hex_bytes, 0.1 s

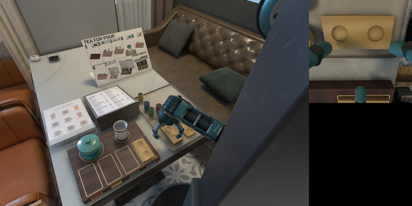R 69 660 500, 0 100 -1, 5 -1 -100, 90, tips 0 -53 153, 46 27 153, -46 27 153. Base. Camera 726, 1 69 72, 100 -2 0

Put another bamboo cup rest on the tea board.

89079C80C80080080063E800800800800800800800800800800800800
